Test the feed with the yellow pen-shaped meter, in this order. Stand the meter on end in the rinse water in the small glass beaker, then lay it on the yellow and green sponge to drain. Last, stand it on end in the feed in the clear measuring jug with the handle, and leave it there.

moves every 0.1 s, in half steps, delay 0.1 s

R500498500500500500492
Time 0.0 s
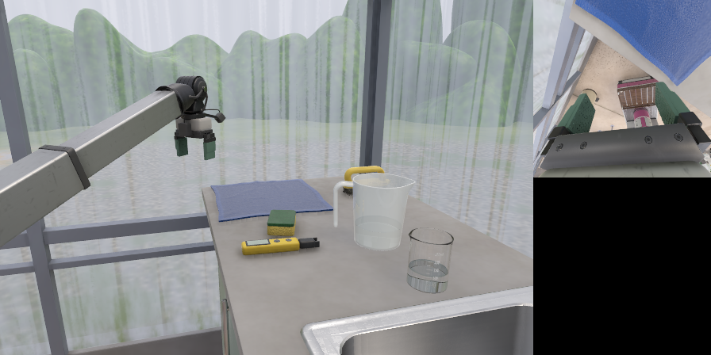C516 R447560523500600500585500447094e436520502

R504500491
R508502477502504500500
R521508455505510497500
R533514435507516493500
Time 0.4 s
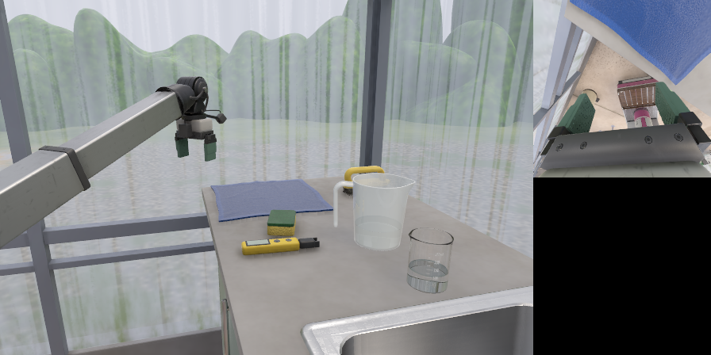C516 R448561520500600501584501446094e437520500

R544518417510522492500
R548518407512528490500
R551518404512530488500
R553516404513530486500
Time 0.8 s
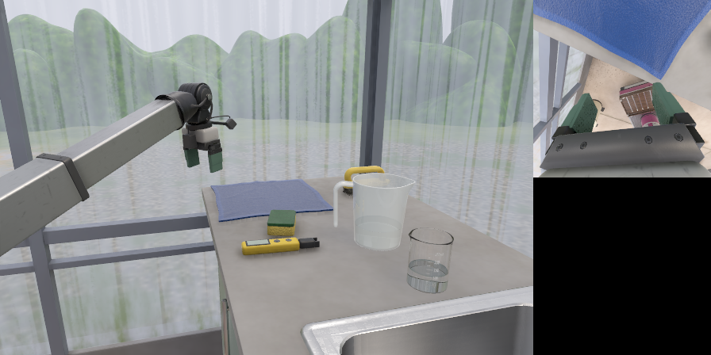C516 R457565503507599508573500432086e441524482

R553516404513528486500
R553514404511528486500
R553514402509530483500
R551514402509530483500
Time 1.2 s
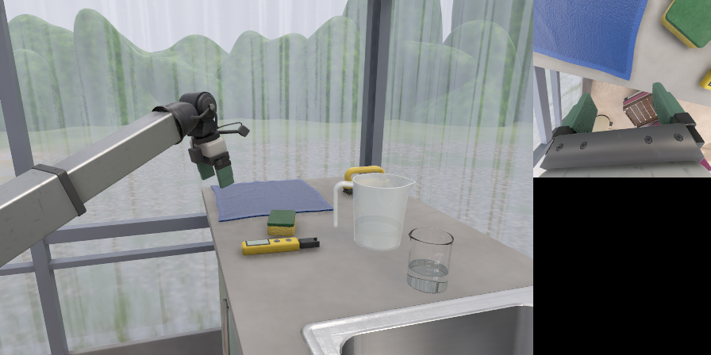C516 R469569480521597514555500417086e445530454

R551514402509528483500
R553516402507528483500
R553518402505530483500
R551518402505530483500
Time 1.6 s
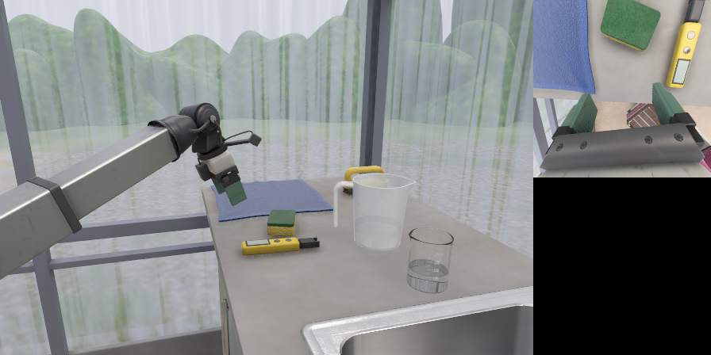C516 R479572462534593514539500408086e447534439

R548520407505528483500
R546524411503526484500
R536524431502520488500
R522522459502512492500
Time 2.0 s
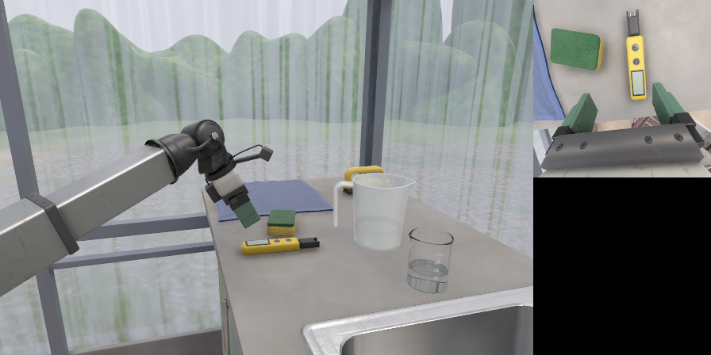C516 R489577443546588509520500402086e450541423

R510516481
R503508493498502498500
R502502498
hold
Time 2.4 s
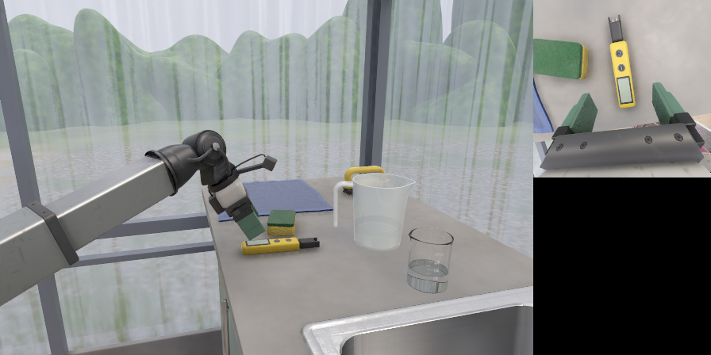C516 R491580439549587508516500401086e450545418

R500498500
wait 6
R506510501500502500488
R514522501
R516526499
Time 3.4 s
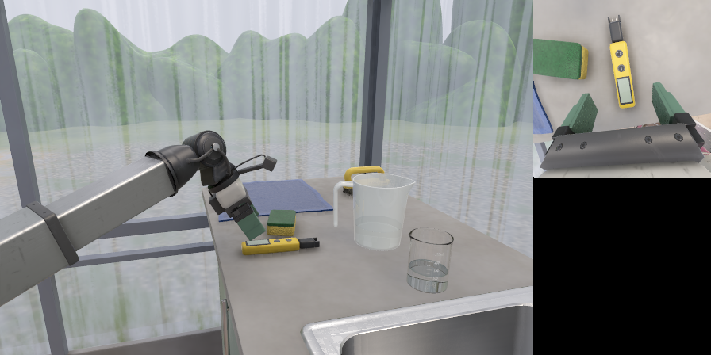C516 R492581439549587508516500401086e451546418

R515522499
R508514500502502500500
R504508501
hold
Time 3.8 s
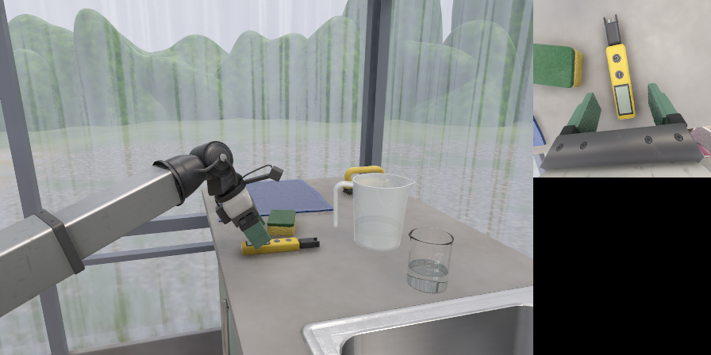C516 R495586439549587508515500401074e453550418

hold
hold
R500510500498500500490
R500522500
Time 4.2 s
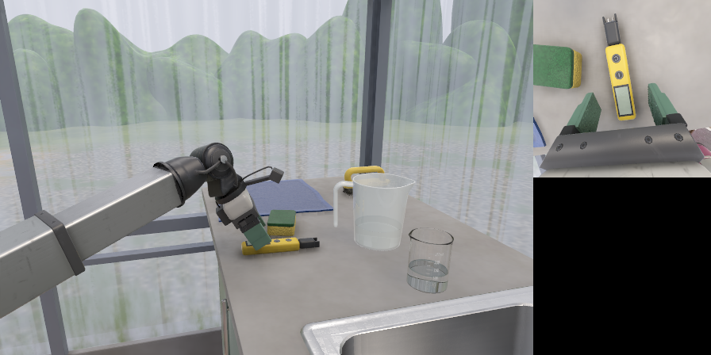C516 R495587439549587508514501401074e454551418

R500526500500498498500
R500520500
R500512500
R500506502498500500500
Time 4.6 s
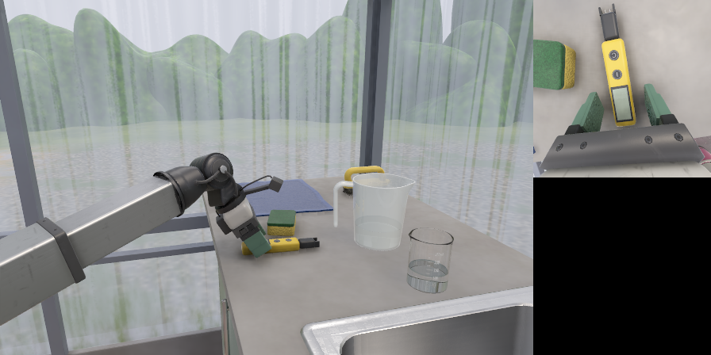C516 R495592439550586508515500401064e453556418

hold
R500498500500500500460
R502498500500500500460
R500498500500500500460
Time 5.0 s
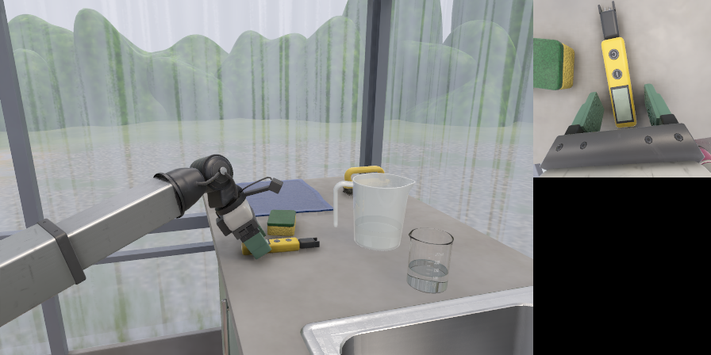C516 R495592439550586507515500401064e453556418

R500498500500500500460
R500498500500500500469
hold
R500490500
R500472500500498502500
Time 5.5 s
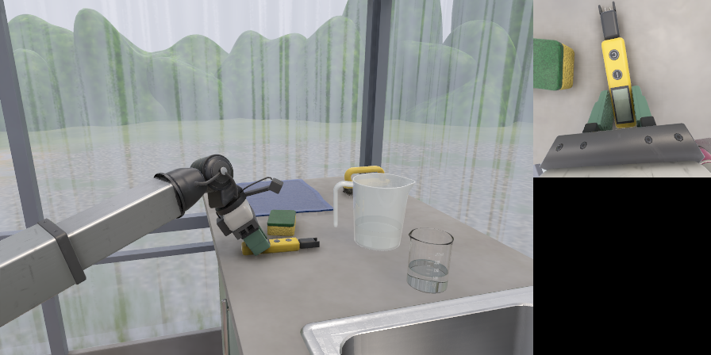C516 R495592439550586507515500401031e453556418

R503460494499490504500
R508458489499478506500
R512464482498468508500
R514472480496462509500
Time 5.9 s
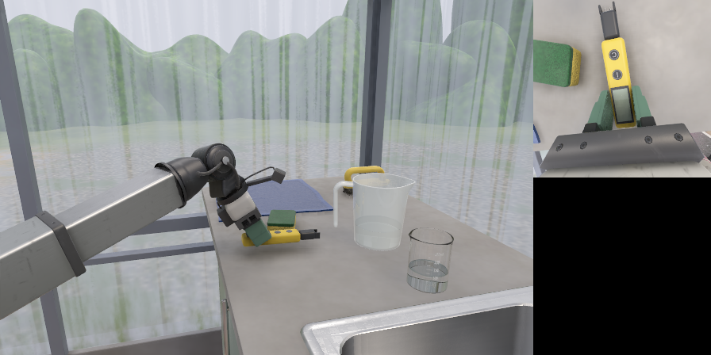C516 R496586438547588511523500403031e455550416

R514478478496462509500
R512480478496462509500
R513484476494462509500
R512486478495462507500
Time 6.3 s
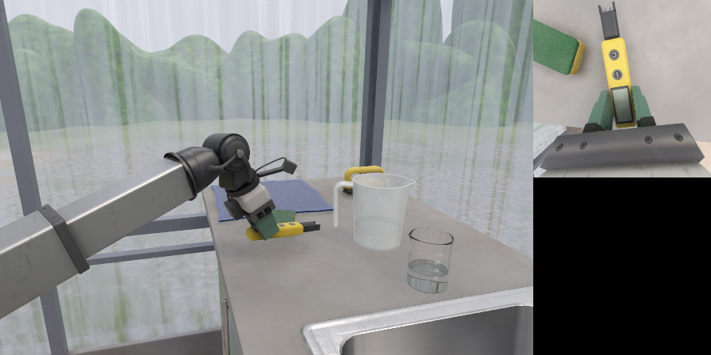C516 R498581433537591520549500413031e462544408

R514488478493462507500
R512488478493462507500
R513488476492462509500
R513490476493462507500
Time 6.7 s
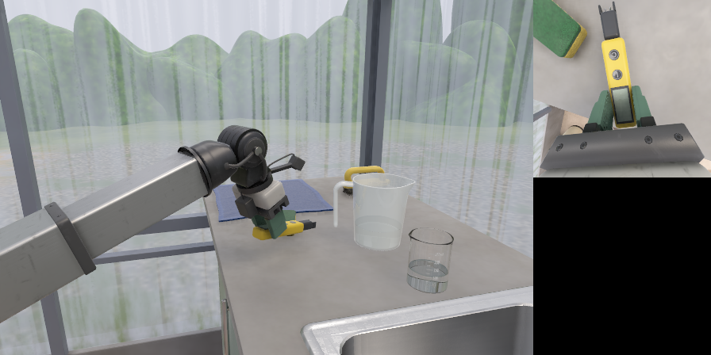C516 R501578428526594524571499430031e470541402

R515490476491462506500
R513490476491462506500
R514488478491462506500
R517488477489462504500
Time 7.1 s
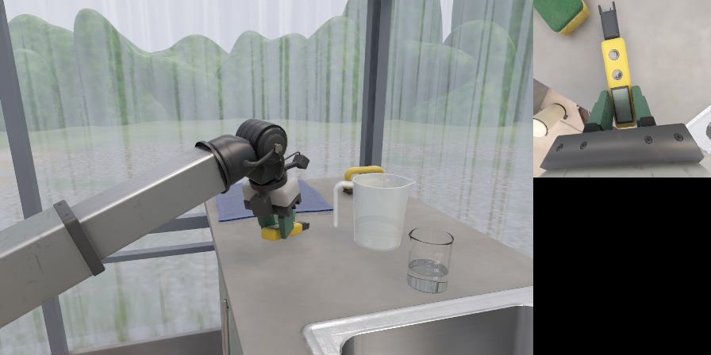C516 R504577423514596524588500452031e478538398

R517486477487464504500
R519484477487464504500
R521482476485464503500
R525482476485464503500
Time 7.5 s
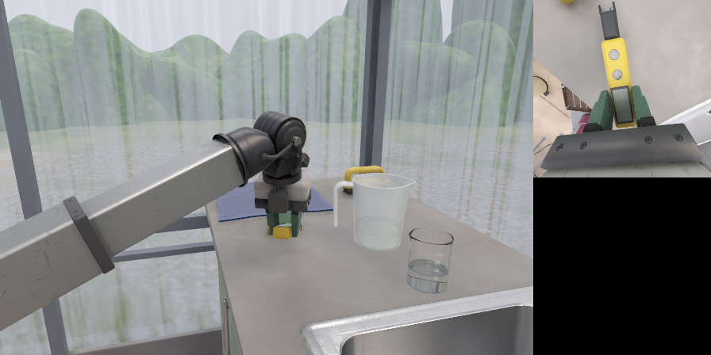C516 R508574417504598518598499481031e487533396

R527480477484464501500
R529478477482464501500
R530474479480466498500
R534470480478468498500
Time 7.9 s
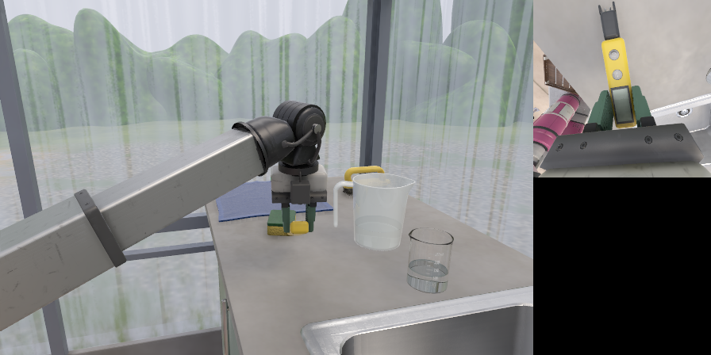C516 R513570413500600507600500504031e493530397

R538466481476468495500
R544464482474470495500
R548460485473472493500
R551456487473472491500
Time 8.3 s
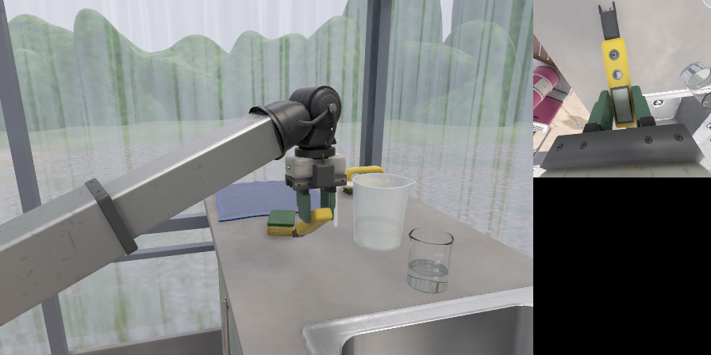C516 R521564408503600491596500527031e500524401

R553452488472474488500
R559450489470478486500
R562446494468482484500
R566440496467484481500
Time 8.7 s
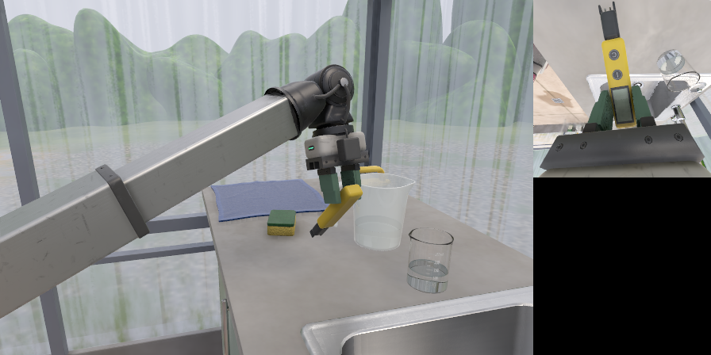C516 R533554406514595472590500544031e506517407

R568438497467486481500
R569438499467488479500
R569440499467490479500
R569442501468490478500
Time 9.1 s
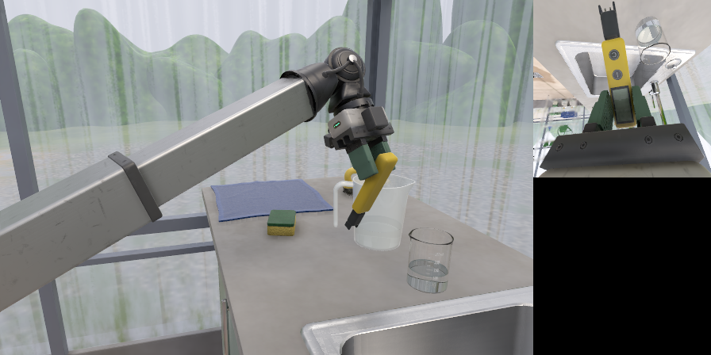C516 R547542405530583453585500553031e513511415

R569446501468488478500
R569452503468488478500
R565466502472490478500
R557486503476492479500
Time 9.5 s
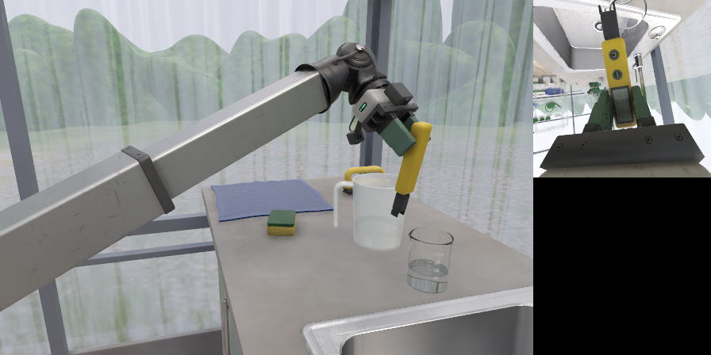C516 R562531405546565439580500560031e520509422

R540506502481492484500
R522520502489496492500
R508518502496498497500
R502510500
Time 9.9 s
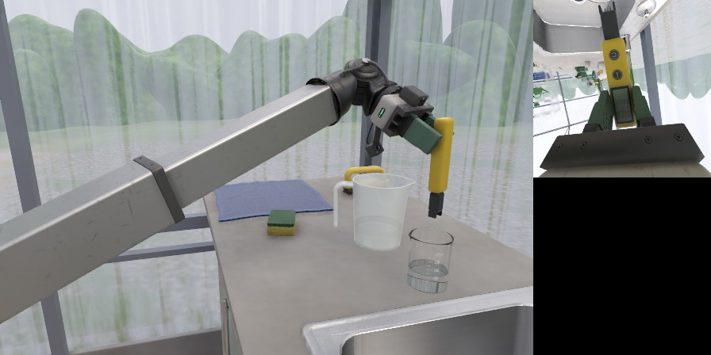C516 R571532405555550433577500564031e524516425

hold
hold
hold
R494508499
R491524496
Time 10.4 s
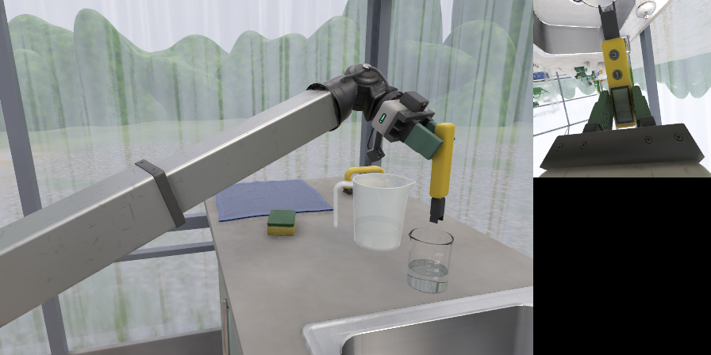C516 R571533405555550433577500564031e524517425

R491550494
R493568495
R496578497
R498580500
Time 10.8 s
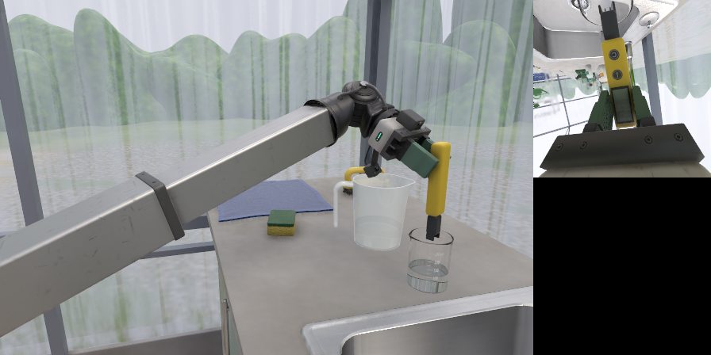C516 R570543404556550433577500564031e523526423

R500568500
R500552502
R498534502
R498522502
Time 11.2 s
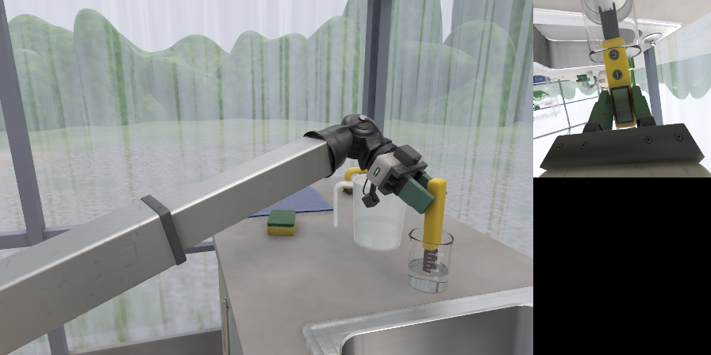C516 R570558404555550433577500564031e522540423

hold
hold
hold
hold
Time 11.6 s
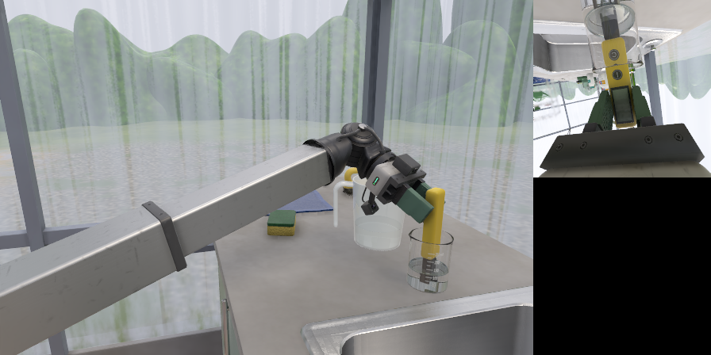C516 R570561404555550433577500564031e522543423

hold
R500500500
R500504500
R500504502
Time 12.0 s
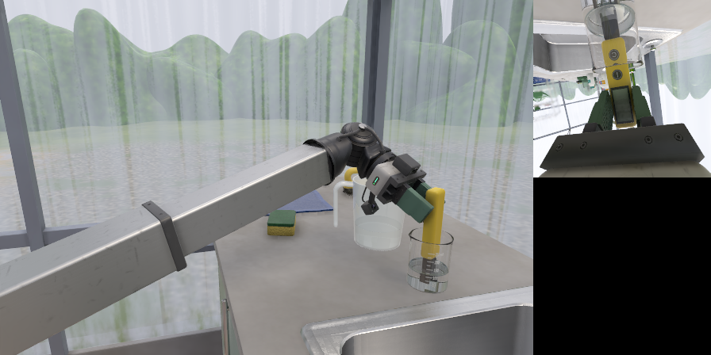C516 R570561404555550433577500564031e522543423

R498504502
R498504502
R500504500
R500502500
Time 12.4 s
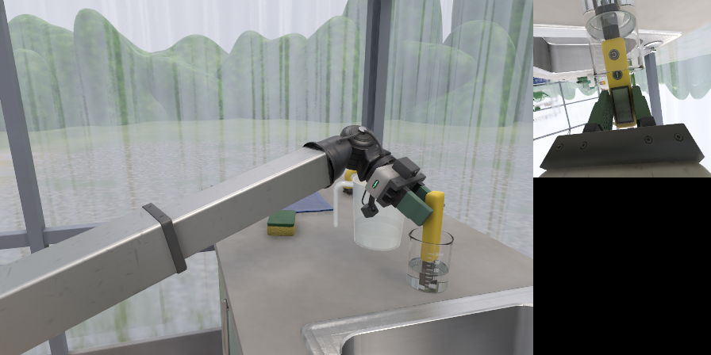C516 R570563404555550433577500564031e522544423

R500498500
hold
hold
hold
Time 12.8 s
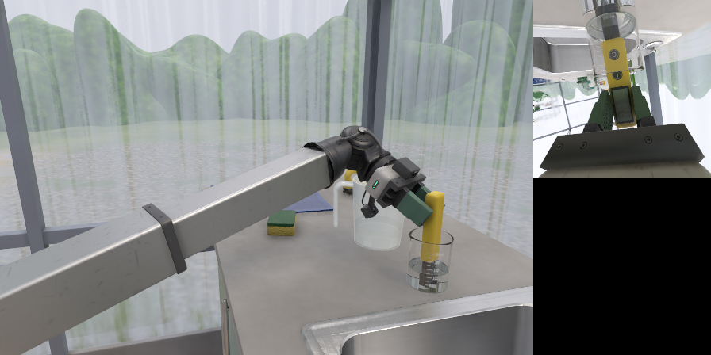C516 R570563404555550433577500564031e522544423

hold
hold
R500498502500500500519
hold
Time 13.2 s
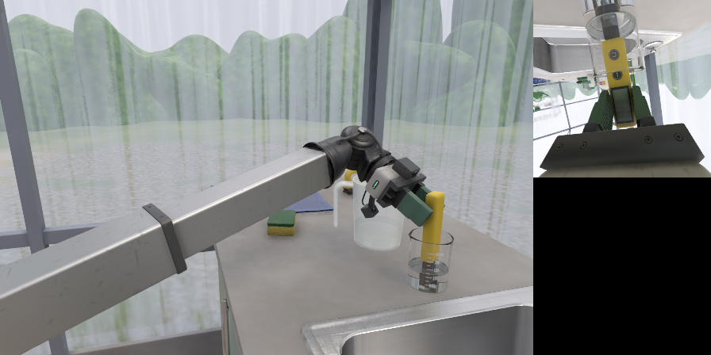C516 R570563404555550433577500564031e522544423

hold
hold
R495494503500500500540
R490488510500500500540
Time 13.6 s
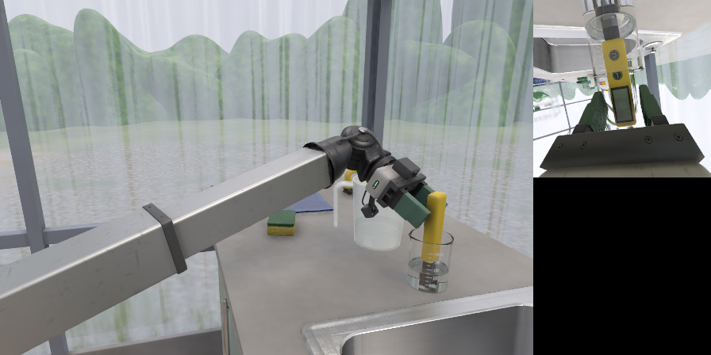C516 R570563404555550433577500564050e522544423

R479480524500500500514
R468470539
R465466544
R471474535
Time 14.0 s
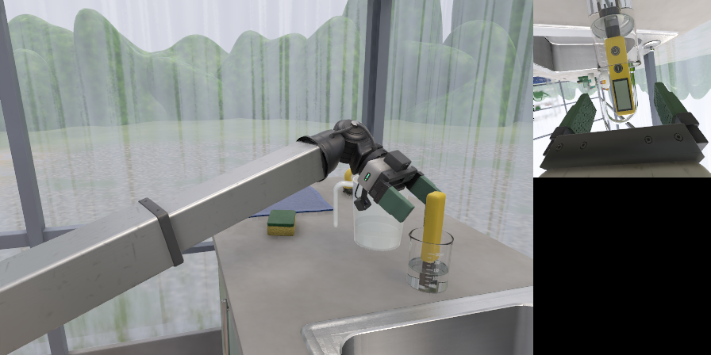C516 R566559408555550434577500564094e519541427

R481482523
R492490511
R497494504
hold
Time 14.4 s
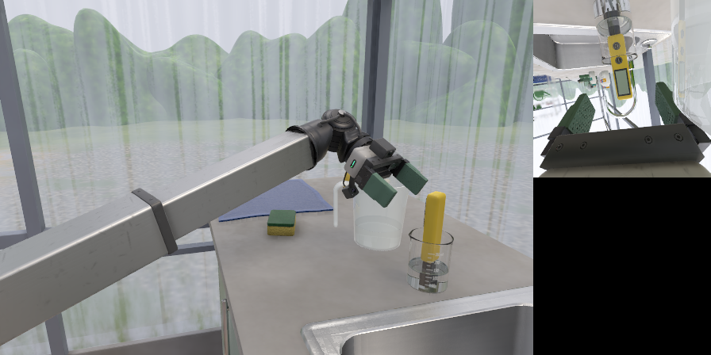C516 R562555414555550434577500564094e515537432

hold
hold
hold
R508504491500500500472
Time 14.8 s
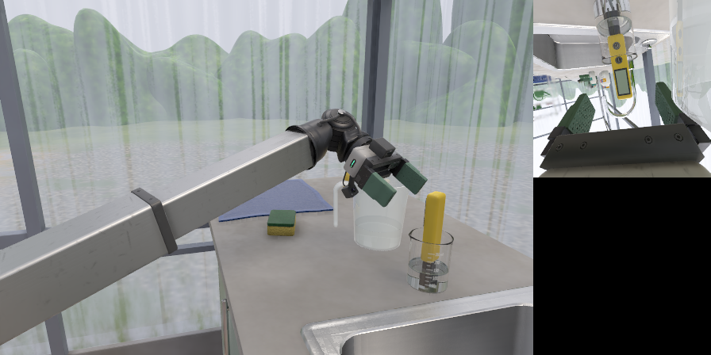C516 R561555414555550434577500564094e515537432

R516514479
R529524465
R535530458
R529526465
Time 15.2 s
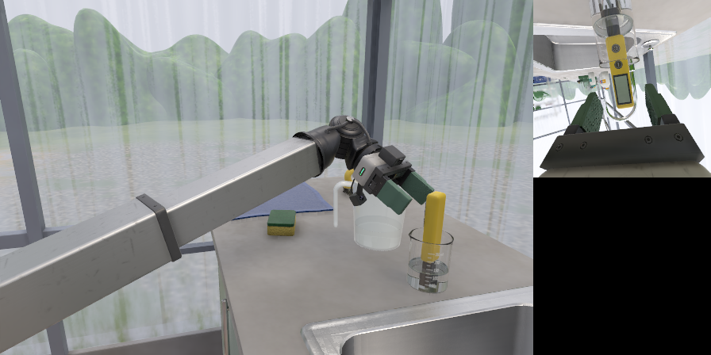C516 R566559408555550434577500564066e518540428

R519516477498500498500
R508506489
R503502494
hold
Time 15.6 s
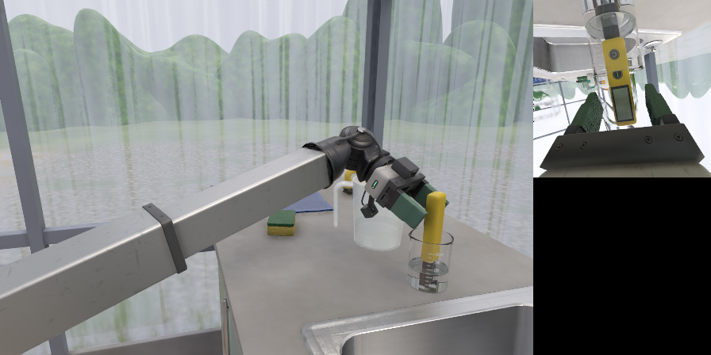C516 R570562404556549433577500564066e522544423

hold
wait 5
R500496502500500500460
R500496502500500500460
R498498502500500500460
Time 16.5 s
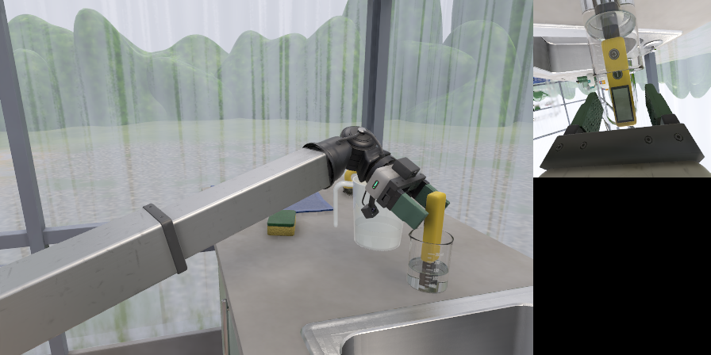C516 R570562404556549433577500564066e522544423

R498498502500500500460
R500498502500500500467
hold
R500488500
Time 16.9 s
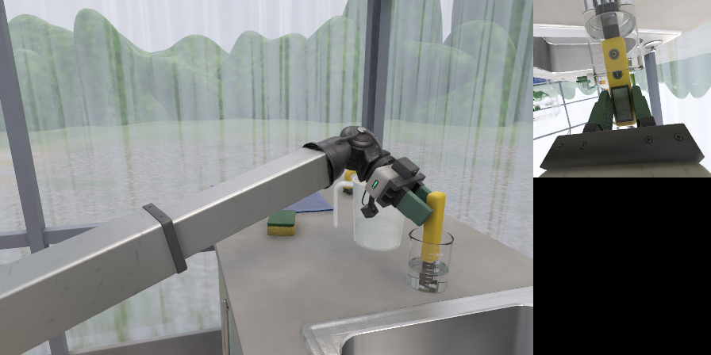C516 R570562404556549433577500564031e522544423

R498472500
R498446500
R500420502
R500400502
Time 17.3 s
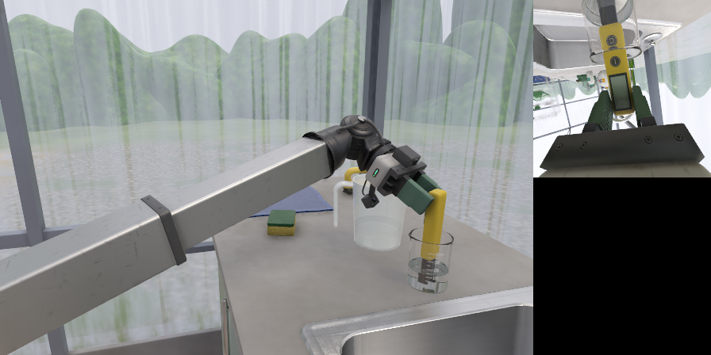C516 R570555404556549433577500564032e522539423

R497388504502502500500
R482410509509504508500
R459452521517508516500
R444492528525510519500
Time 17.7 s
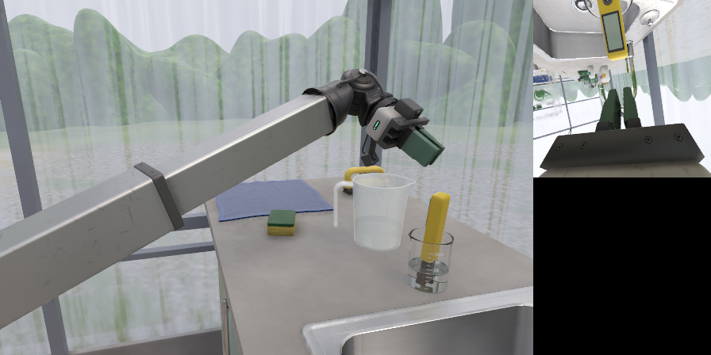C516 R567535405552555435578500562000e522519424

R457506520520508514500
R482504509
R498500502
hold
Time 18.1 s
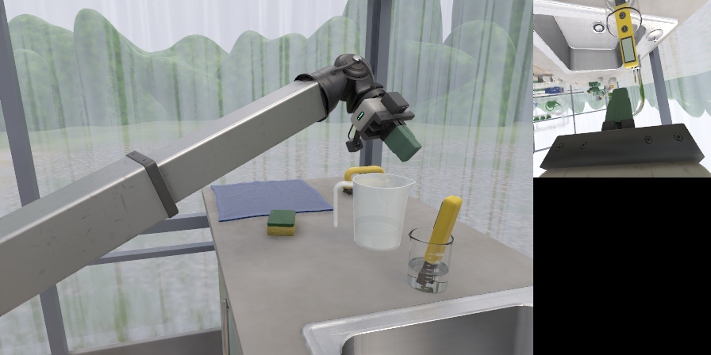C516 R560536408545565439581500559000e519513425

hold
R500498500500500500540
R504508499502500502540
R513520496505500505540
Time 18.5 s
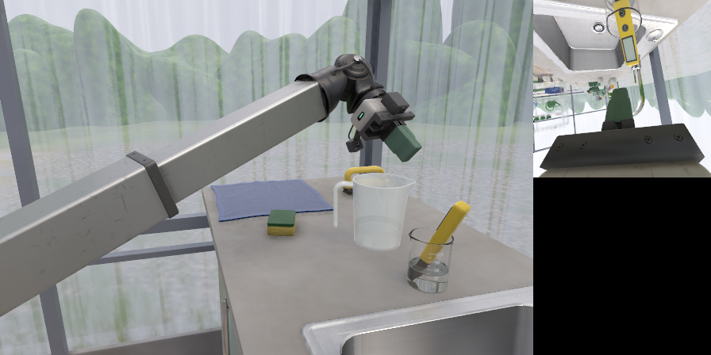C516 R561537408544566439581500559021e519514425

R525540495510500510540
R536556493513500515540
R538562491515502517524
R534556490513502515500
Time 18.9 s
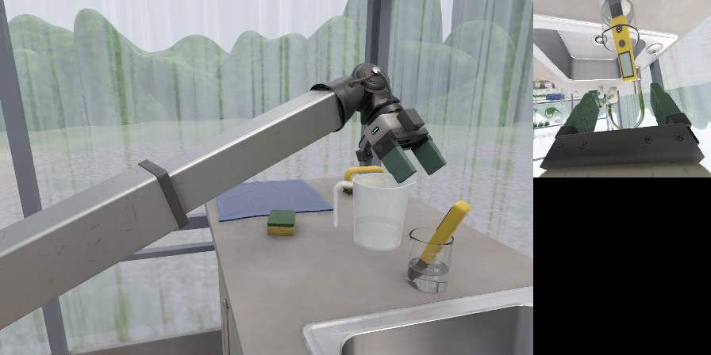C516 R566546407539573444581502559086e526518422

R523538494510500510500
R515522497507500507500
R506510499
R502504500
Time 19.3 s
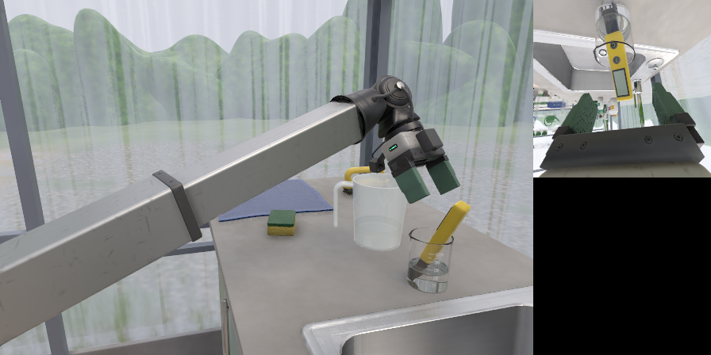C516 R571554406533580449581504558086e535523419

R500500500
hold
hold
hold
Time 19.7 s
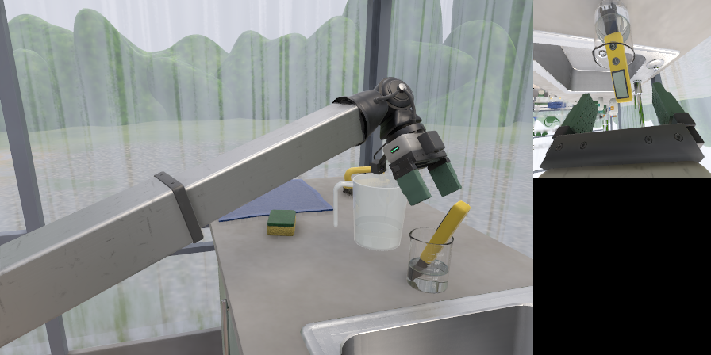C516 R572554405533580449581504558086e535523418

R501506496500496498500
R506518489502490498480
R510534478505484497500
R513542474505480497500
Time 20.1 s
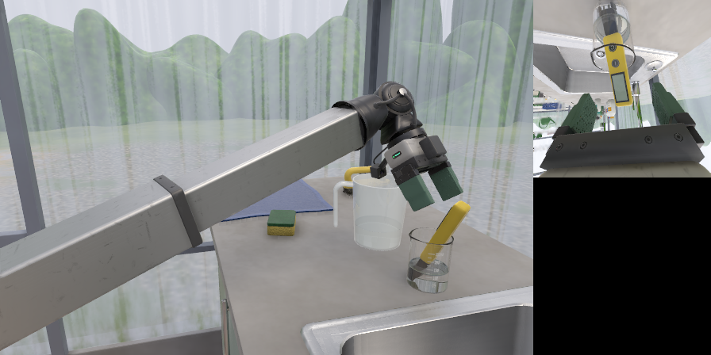C516 R573557404536580451578503562077e534525417

R510534478505482497500
R507520487503488496500
R503508494502494498500
R502504498
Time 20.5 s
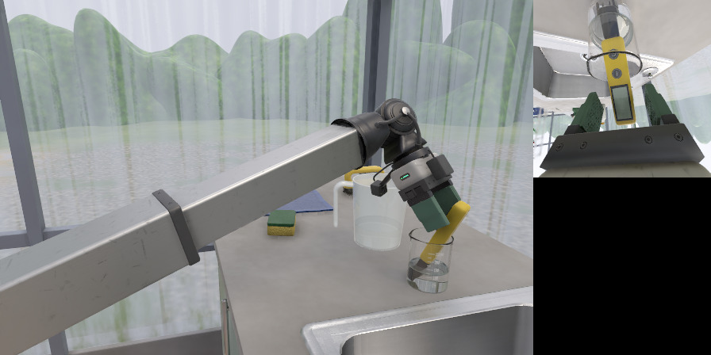C516 R575564400543580458571499570066e533531409

hold
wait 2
R498496500500500500460
R498496500500500500460
R498498502500500500460
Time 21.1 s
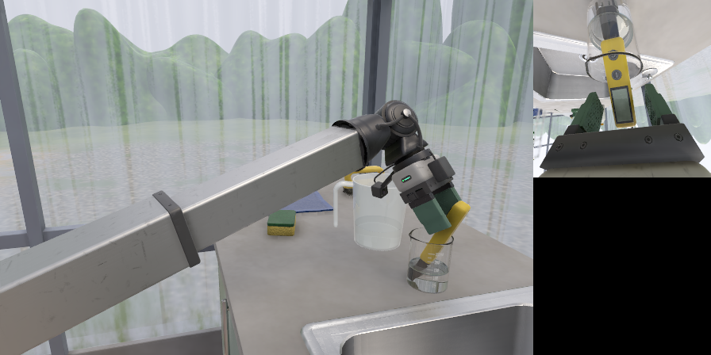C516 R575564399543580459571499571066e533532408

R500498502500500500461
hold
hold
R500490500
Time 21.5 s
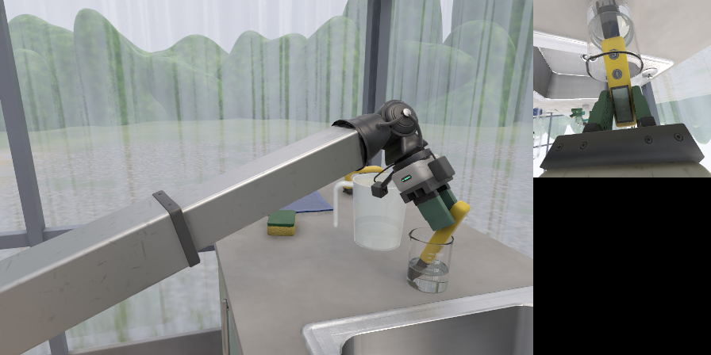C516 R575564399543580459571499571031e533532408

R503474496
R505448493
R510418490
R512398488
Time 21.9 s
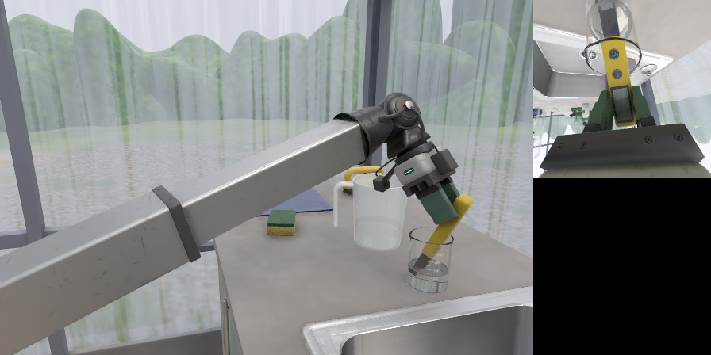C516 R576559398543581459571499571031e534527407

R515388485
R500402492502504502500
R472432507508510510500
R442474526517516516500
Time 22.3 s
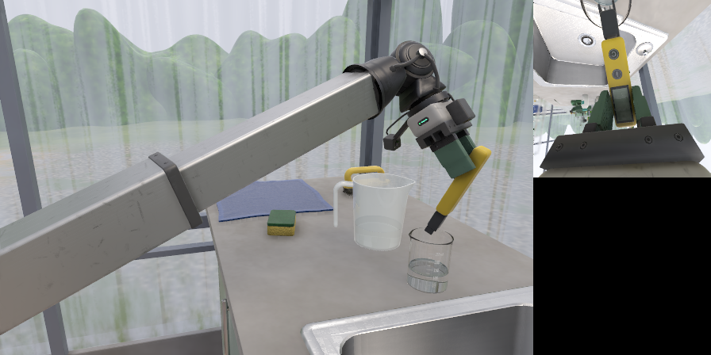C516 R578538396542581459571499570031e537508405

R421512538523520519500
R412538544525522519500
R409552548527522519500
R409556550527522519500
